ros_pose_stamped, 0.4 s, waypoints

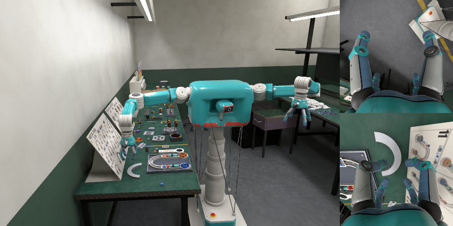R 428 -610 902, 0 0 -100, -72 -69 0, 53, tips 0 -33 123, 34 0 123, 0 33 123, -33 0 123. L 394 360 1071, 0 0 -100, 0 -100 0, 126, tips 0 73 123, 73 0 123, 0 -73 123, -73 0 123. Base. Camera 1610 -420 1516, -95 4 -30, 5 100 -2
right_pose: {position: {x: 0.4278, y: -0.6097, z: 0.9018}, orientation: {x: -0.919, y: 0.393, z: 0.000, w: 0.000}}
right_gripper: {position: 0.0532}
right_thumb: {thumb_x: 0.0000, thumb_y: -0.0333, thumb_z: 0.1231}
right_index: {index_x: 0.0336, index_y: 0.0000, index_z: 0.1231}
right_middle: {middle_x: 0.0000, middle_y: 0.0333, middle_z: 0.1229}
right_ring: {ring_x: -0.0333, ring_y: 0.0000, ring_z: 0.1233}
left_pose: {position: {x: 0.3942, y: 0.3595, z: 1.0711}, orientation: {x: -1.000, y: 0.000, z: 0.001, w: 0.000}}
left_gripper: {position: 0.1261}
left_thumb: {thumb_x: 0.0000, thumb_y: 0.0727, thumb_z: 0.1231}
left_index: {index_x: 0.0728, index_y: 0.0000, index_z: 0.1231}
left_middle: {middle_x: 0.0000, middle_y: -0.0728, middle_z: 0.1231}
left_ring: {ring_x: -0.0728, ring_y: 0.0000, ring_z: 0.1231}
base: {forward: 0.0000, left: 0.0000, turn_left: 0.000}

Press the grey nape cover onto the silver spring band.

right_pose: {position: {x: 0.4241, y: -0.6115, z: 0.8643}, orientation: {x: -0.921, y: 0.389, z: -0.003, w: 0.002}}
right_gripper: {position: 0.0531}
right_thumb: {thumb_x: 0.0000, thumb_y: -0.0334, thumb_z: 0.1231}
right_index: {index_x: 0.0340, index_y: 0.0000, index_z: 0.1230}
right_middle: {middle_x: 0.0000, middle_y: 0.0334, middle_z: 0.1228}
right_ring: {ring_x: -0.0334, ring_y: 0.0000, ring_z: 0.1232}
left_pose: {position: {x: 0.3938, y: 0.3597, z: 1.0713}, orientation: {x: -1.000, y: -0.001, z: 0.001, w: 0.000}}
base: {forward: 0.0001, left: 0.0000, turn_left: 0.000}
